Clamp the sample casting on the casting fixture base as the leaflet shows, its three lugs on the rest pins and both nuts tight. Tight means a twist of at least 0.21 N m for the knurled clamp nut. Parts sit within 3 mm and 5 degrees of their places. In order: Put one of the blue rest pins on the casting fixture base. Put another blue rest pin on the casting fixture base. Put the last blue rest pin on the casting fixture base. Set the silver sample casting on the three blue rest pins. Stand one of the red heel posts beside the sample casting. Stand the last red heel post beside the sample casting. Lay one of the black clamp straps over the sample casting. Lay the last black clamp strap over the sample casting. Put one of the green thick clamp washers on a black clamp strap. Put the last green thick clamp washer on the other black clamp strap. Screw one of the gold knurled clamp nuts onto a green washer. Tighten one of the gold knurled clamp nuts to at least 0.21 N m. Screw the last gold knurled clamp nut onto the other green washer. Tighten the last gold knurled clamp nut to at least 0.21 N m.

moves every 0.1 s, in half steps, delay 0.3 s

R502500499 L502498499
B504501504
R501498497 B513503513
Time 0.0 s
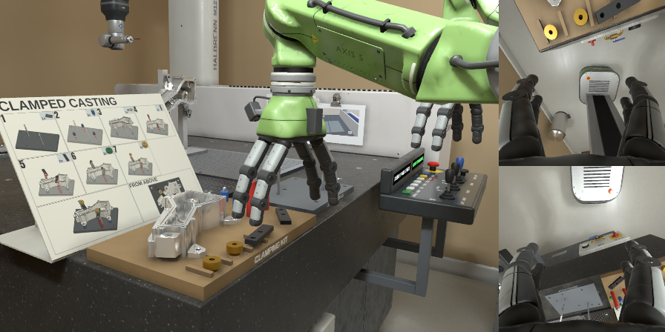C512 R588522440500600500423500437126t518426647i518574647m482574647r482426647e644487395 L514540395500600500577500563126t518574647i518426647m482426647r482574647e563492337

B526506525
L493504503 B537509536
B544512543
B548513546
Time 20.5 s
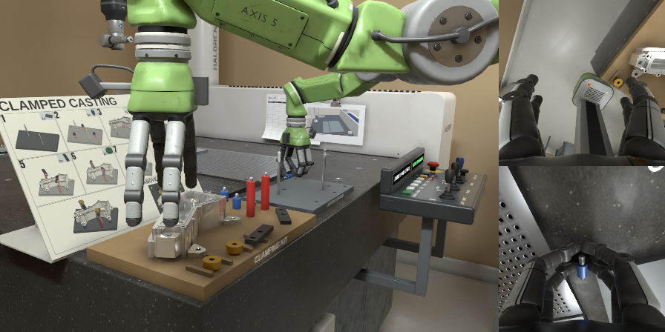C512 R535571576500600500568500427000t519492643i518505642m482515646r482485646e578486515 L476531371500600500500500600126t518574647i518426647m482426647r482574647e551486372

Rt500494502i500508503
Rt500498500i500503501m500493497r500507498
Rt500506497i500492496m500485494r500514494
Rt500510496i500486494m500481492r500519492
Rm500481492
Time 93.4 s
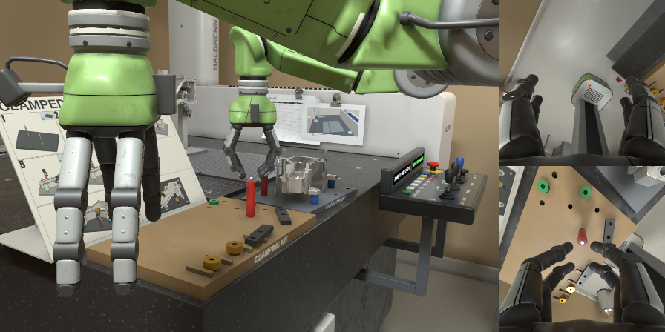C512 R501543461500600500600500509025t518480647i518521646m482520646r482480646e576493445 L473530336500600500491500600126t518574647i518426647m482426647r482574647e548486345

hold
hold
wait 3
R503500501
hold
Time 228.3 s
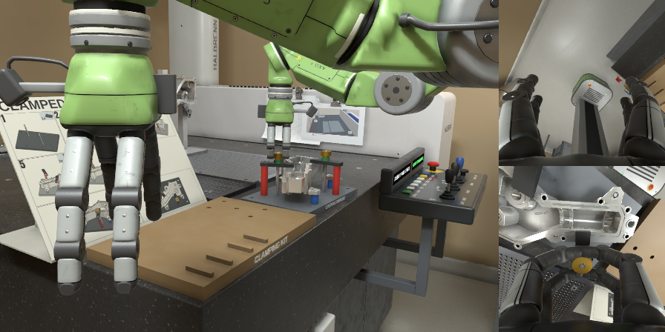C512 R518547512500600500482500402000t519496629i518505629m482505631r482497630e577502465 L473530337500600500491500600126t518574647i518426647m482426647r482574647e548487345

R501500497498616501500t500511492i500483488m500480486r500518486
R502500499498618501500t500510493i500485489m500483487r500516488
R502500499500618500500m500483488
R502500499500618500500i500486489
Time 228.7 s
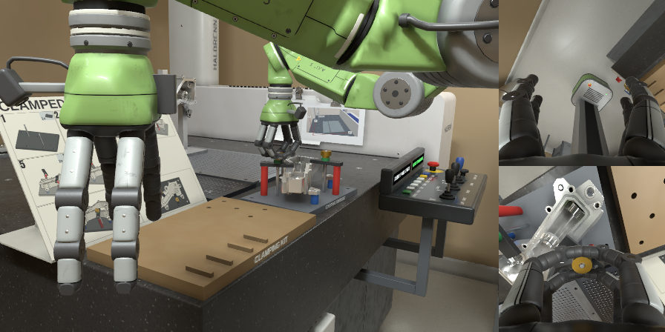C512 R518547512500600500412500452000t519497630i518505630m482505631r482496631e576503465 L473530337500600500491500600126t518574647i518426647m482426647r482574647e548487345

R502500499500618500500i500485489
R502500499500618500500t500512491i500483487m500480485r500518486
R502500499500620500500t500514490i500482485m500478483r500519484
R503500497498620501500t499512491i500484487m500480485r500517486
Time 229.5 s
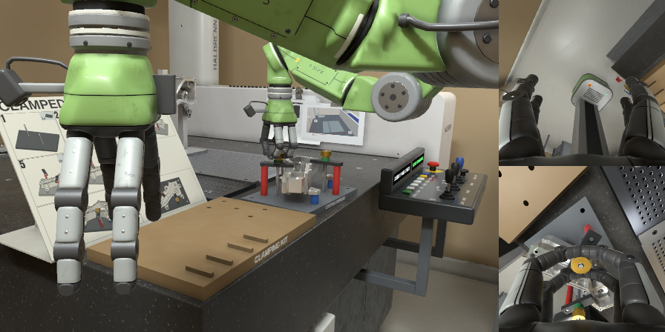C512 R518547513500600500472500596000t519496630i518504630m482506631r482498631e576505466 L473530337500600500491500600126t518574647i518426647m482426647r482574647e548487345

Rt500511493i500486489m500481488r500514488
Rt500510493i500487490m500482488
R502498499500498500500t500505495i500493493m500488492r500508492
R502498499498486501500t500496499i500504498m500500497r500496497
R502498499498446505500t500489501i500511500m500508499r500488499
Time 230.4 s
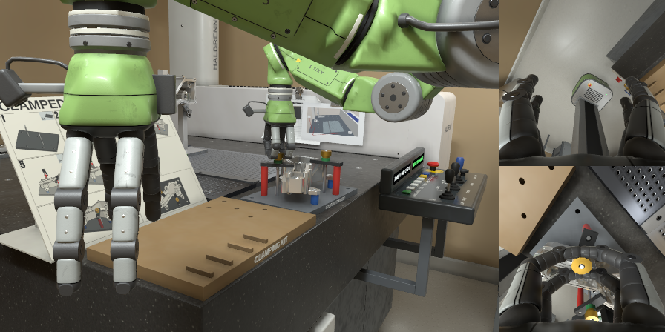C512 R518547512499600499472501596000t519492629i518506629m482506629r482495629e576505465 L473530337500600500491500600126t518574647i518426647m482426647r482574647e548487345

R502500499491386504500
R502500499490384502500i500499500r500501500
R502498499489386500500
R502496499490386498500
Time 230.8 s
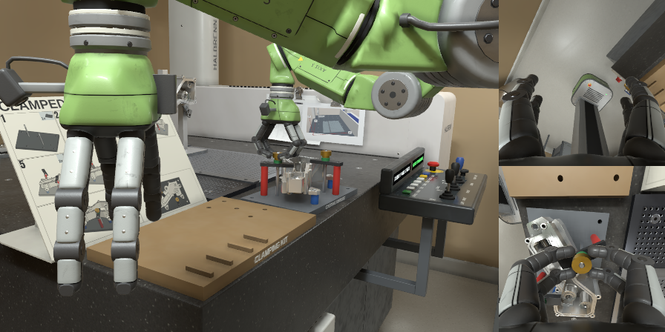C512 R518547512497600491405500531017t519484631i518516631m482516630r482483631e575502469 L473530336500600500491500600126t518574647i518426647m482426647r482574647e548487345

R502496499492392497500t500503500i500497500m500497500r500503500
R502496499497432497500t500505500i500495500m500495500r500505500
Rt500505500i500495500r500505500
Rt500504500i500495500m500495500r500505500
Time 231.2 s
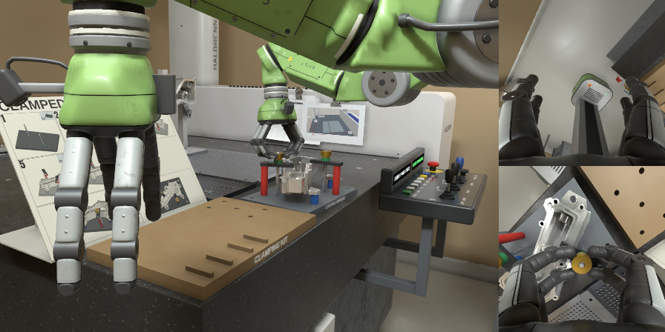C512 R518547512507599485410500457016t519484631i518516631m482516630r482484631e571497471 L473530337500600500491500600126t518574647i518426647m482426647r482574647e548487345

R504500498500500500500t500499500i500495500m500495500r500505500
Ri500500499m500495500r500502500
Rt500503498i500495497m500496497r500505497
Rt500510494i500487491m500488491r500513491
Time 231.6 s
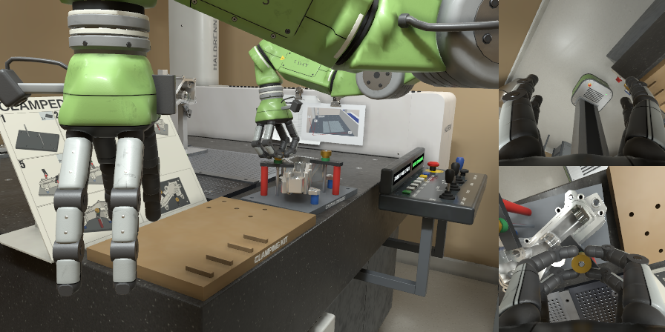C512 R518546512513598486427500432006t519489631i518511631m482511630r482489631e569495472 L473530336500600500491500600126t518574647i518426647m482426647r482574647e548487345

Rt500514491i500480487m500483487r500519487
Rm500484490
Rt500510494i500484489m500485491r500516490
Ri500483489m500484491r500517490
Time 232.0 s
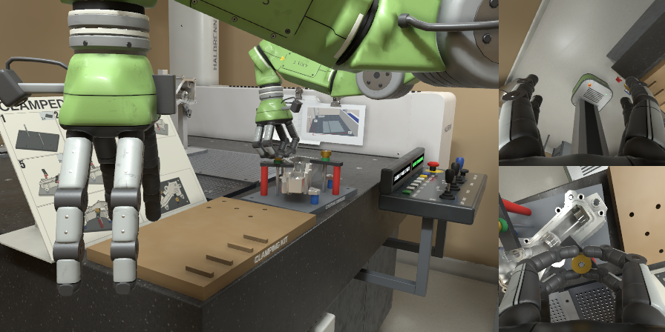C512 R518547512513598486427500432001t519491630i518508630m482507628r482493629e569495472 L473530337500600500491500600126t518574647i518426647m482426647r482574647e548487345

R502496499500508500500t500511493i500482488m500483489r500518489
R502496499500550500500t500512492i500481487m500482488r500519487
R502498499500594500500i500480486m500481487
R503498501498614501500t499513490i500480484m500479485r500521484
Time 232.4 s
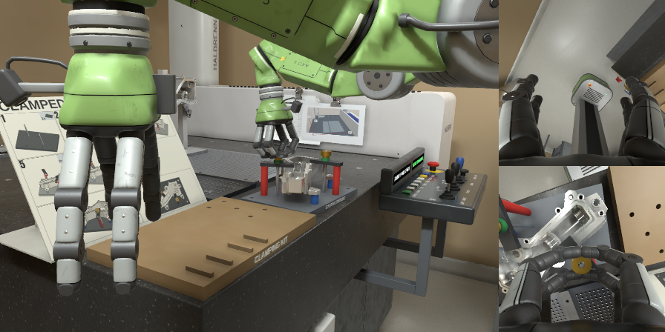C512 R518547512513598486426500432000t519494629i518505629m482505628r482495629e569495471 L473530336500600500491500600126t518574647i518426647m482426647r482574647e548486345

R504498500498618501500t499516488i500478481m500476482r500522482
R506498499500618500500t499517487i500477479m500475480r500524480
R502498499498618501500m500473480
R502498499498620501500t500518486r500523479
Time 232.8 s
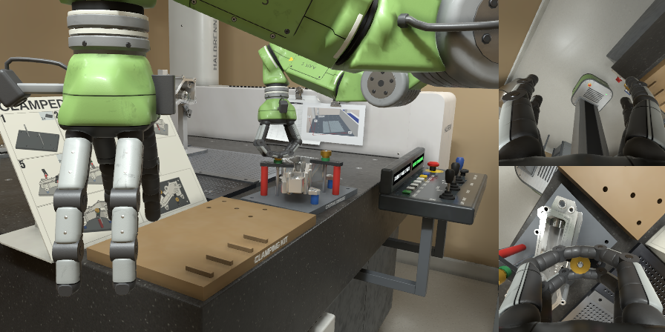C512 R518547512501598481400500495000t519494630i518502630m482506629r482497629e572498472 L473530336500600500491500600126t518574647i518426647m482426647r482574647e548486345

R502500499498614501500m500472479
R501500497498582501500
R502500499498550501500t500519485
R503500497498534501500t500518487i500480480m500473481r500520481
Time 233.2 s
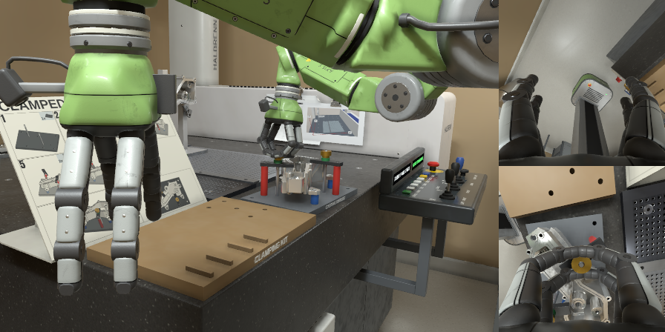C512 R518546512486598488433500574000t518493631i518500631m482507630r482499630e579505468 L473530337500600500491500600126t518574647i518426647m482426647r482574647e548486345

R504500494498530501500t500516488i500482482m500475483r500518483
R502500495498530501500
R501500497499530503500t500515489i500483484m500477484r500518484
R502500499499528503500
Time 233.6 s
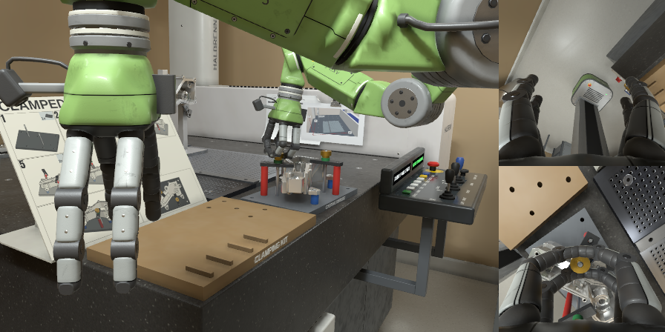C512 R517546512483598494464500593000t518493631i518500631m482507630r482499630e581508465 L473530337500600500491500600126t518574647i518426647m482426647r482574647e548487345

R502500499500528500500
R502500499500520500500t500519485i500478477m500471478r500523478
R502498499498510501500
Rr500522478
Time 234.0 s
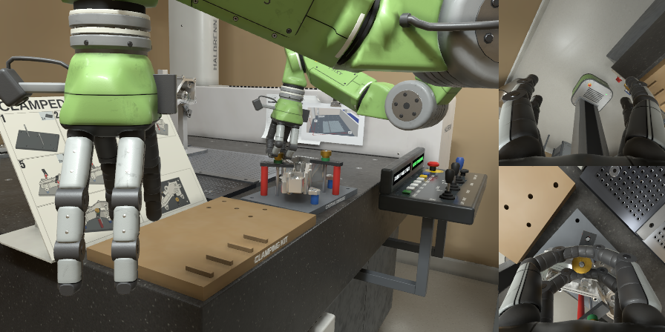C512 R517546512482598498487499599000t518493631i518500631m482508630r482499631e583509463 L473530336500600500491500600126t518574647i518426647m482426647r482574647e548487345

hold
Ri500477478m500471478
R502498499499500503500t500517487i500481481m500474481r500518481
R502500499499496503500t500507494i500494491m500487491r500505491
R502500499501468502500t500495499i500510498m500503498r500490498
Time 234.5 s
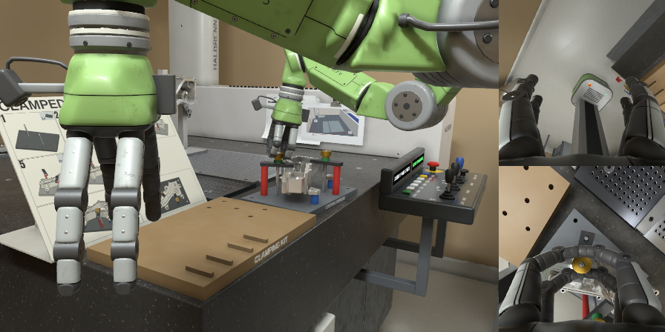C512 R517546512482598498490500599000t518493631i518501631m482508631r482500631e582509463 L473530337500600500491500600126t518574647i518426647m482426647r482574647e548487345

R502498499500424500500t500492500i500515500m500508500r500485500
R502496499498396501500i500515501
R502496499499388503500t500494501i500513502m500508503r500488503
R502498499501388502500t500498500
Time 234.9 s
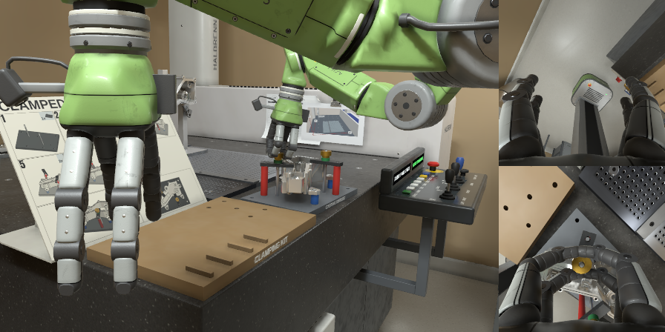C512 R517547512482598496477500597000t518493630i518501630m482507629r482498629e582509464 L473530337500600500491500600126t518574647i518426647m482426647r482574647e548487345

R502498499500386500500i500501500r500498501
R502498499500384500500
R501498497500386500500t500502500i500499500m500499500r500501500e471476513
R502496499500416500500t500506500i500495500m500495500r500506500
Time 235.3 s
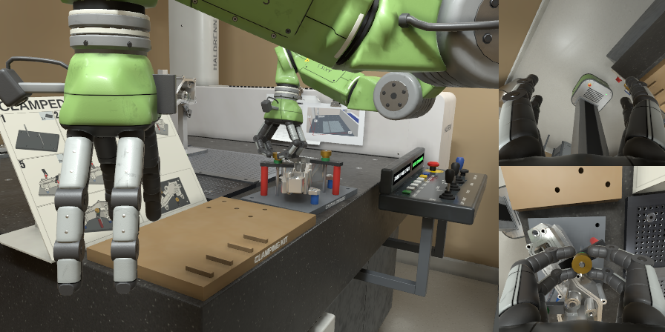C512 R518547512490598484413500549017t518484631i518517631m482515631r482484631e577504470 L473530337500600500491500600126t518574647i518426647m482426647r482574647e548487345

R502498499500462500500i500495500
Ri500495500m500495500r500506500
Rt500503500i500495500m500495500r500506500
R502498499500500500500t500503500i500495500m500495500r500506500
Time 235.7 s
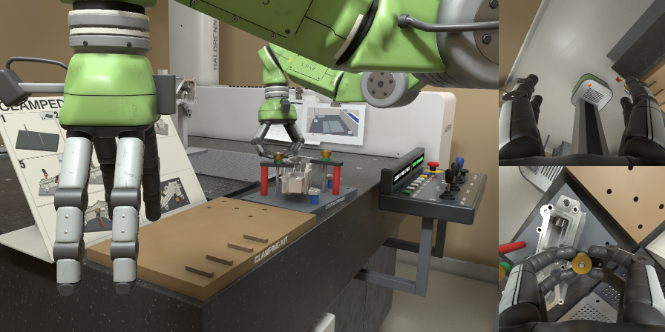C512 R518547512505598481404500474014t518486631i518516631m482514631r482485631e572499472 L473530337500600500491500600126t518574647i518426647m482426647r482574647e548487345

Rt500504500i500495500m500495500r500500499
Rt500504499i500500499m500495499
Rt500505499
Rt500504496i500492495m500493495r500510495
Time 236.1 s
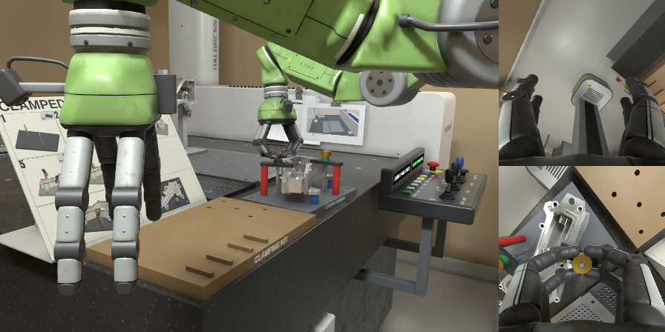C512 R518547512506598482405500470004t518490631i518510631m482509631r482491632e571498472 L473530337500600500491500600126t518574647i518426647m482426647r482574647e548487345

Rt500510491i500482488m500483488r500520488
Rt500516486i500474480m500476479r500527480
Rt500515489i500477483m500477483r500524483
Rt500511493i500483489m500482488r500519488
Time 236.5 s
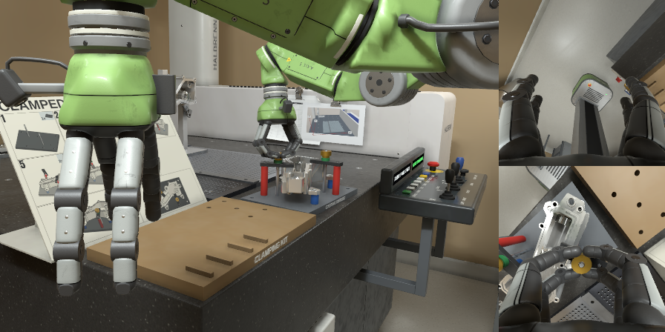C512 R518547512506598482405500470000t518493631i518508630m482506630r482492630e571498472 L473530336500600500491500600126t518574647i518426647m482426647r482574647e548487345

Rt500512491i500481486m500480486r500520486
R502494499500532500500t500514490i500478484m500477484r500522484
R502496499500580500500t500516488i500476481m500475481r500524482
R502496499500608500500r500524481
R504496498498616501500t500517487i500477480m500474480
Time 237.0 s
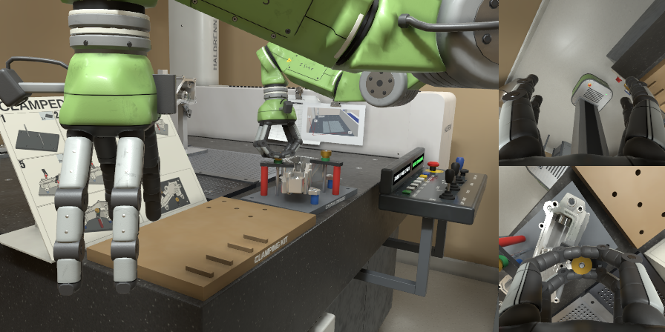C512 R518547512506598482405500470000t518494630i518505629m482505629r482495629e571498472 L473530337500600500491500600126t518574647i518426647m482426647r482574647e548487345

R504498498498618501500t500517487i500478479m500473479r500524480
R502498499498620501500t500518486
R502498499498622501500i500478478r500524479
R502498499498620501500t500517487i500480480m500474480r500521481
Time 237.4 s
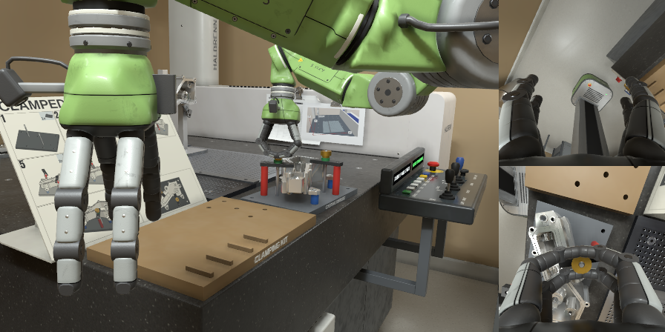C512 R518547512492598483408500539000t518493630i518501631m482507630r482498630e577504470 L473530337500600500491500600126t518574647i518426647m482426647r482574647e548487345

R502498499498590501500t500517488i500481481m500474481r500520482
R502500495498540501500t500516489i500483483m500475483r500518484
Ri500483484m500476484
R502500499498504501500t500519485i500478478m500471477r500523478
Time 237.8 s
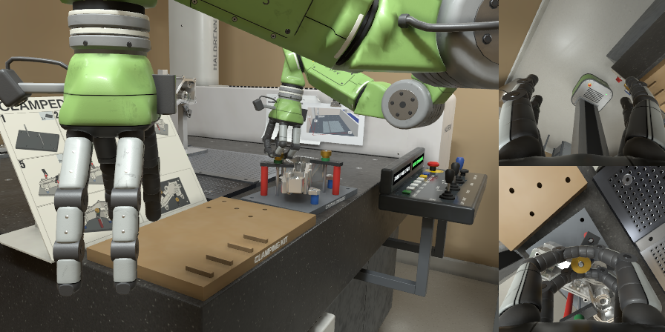C512 R517546513482598496473499596000t518493631i518501631m482508631r482499630e582509465 L473530337500600500491500600126t518574647i518426647m482426647r482574647e548487345

hold
Rt500518486i500479479m500472478r500521479
R502498499t500510494i500493491m500484491r500508491
Rt500499500i500505500m500499500r500496500
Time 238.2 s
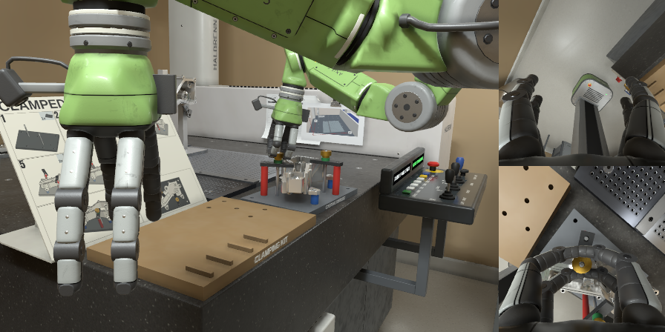C512 R517546512482598498490500600000t518493631i518500631m482507631r482499631e582509464 L473530336500600500491500600126t518574647i518426647m482426647r482574647e548487345

Rt500494500i500510500m500505500r500490500
R502496499t500489501i500516500m500511500r500485500
Rt500488501i500518500r500483501
Rt500492500i500518501r500482503
Rt500498499i500509500r500487502
Rt500501499i500502500r500496500
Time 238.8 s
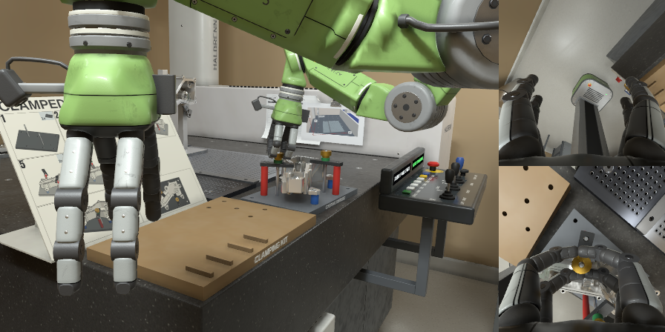C512 R517547512482598498490500600000t518488631i518504630m482511630r482497628e582510464 L473530337500600500491500600126t518574647i518426647m482426647r482574647e548487345

R502496499t500500499i500500499m500502500
R502486499501500497500t500494500i500505500m500507500r500496500
R502470499501500493500t500491501i500508500m500510500r500493500
R502448499501500487500m500508500r500493500
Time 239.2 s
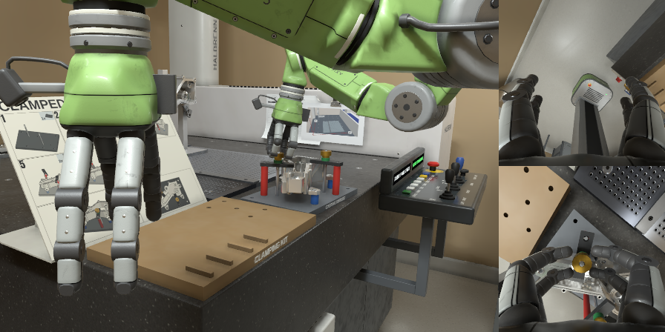C512 R517546512481598498491500600023t518481631i518520631m482518631r482479631e583509464 L473530336500600500491500600126t518574647i518426647m482426647r482574647e548487345

R499436498501500482500t500496500
R496442500501500482500
R497456499501500487500
R501462497501500488500
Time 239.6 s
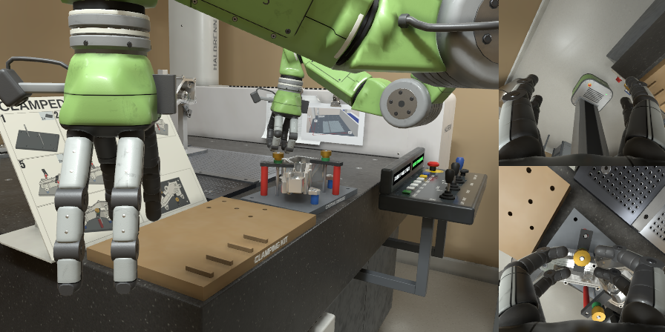C512 R518540512487599499491500600037t518473631i518526631m482526631r482474631e579507465 L473530337500600500491500600126t518574647i518426647m482426647r482574647e548487345

R504468498500500491500
R504476498500500496500
R502486499
hold
